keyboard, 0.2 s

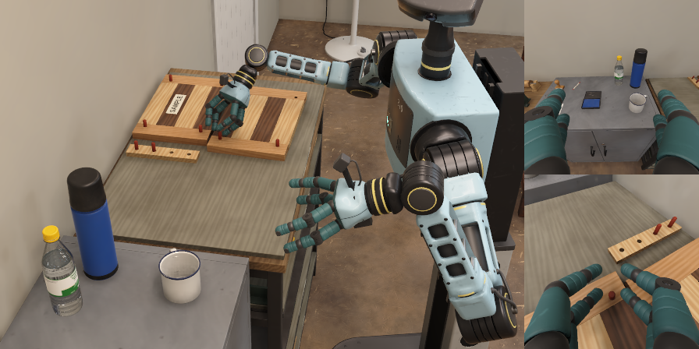R -134 1140 1732, -49 65 -58, -76 0 65, 22, tips 19 -19 131, 19 19 131, -19 20 131, -19 -20 132. L 46 815 968, -91 38 17, 19 4 98, 112, tips 19 66 131, 19 -66 131, -19 -66 131, -19 66 131. Base. Camera 1222, -1 60 80, 100 1 0

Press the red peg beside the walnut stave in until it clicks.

R> a3 r5 w5 k3 j3
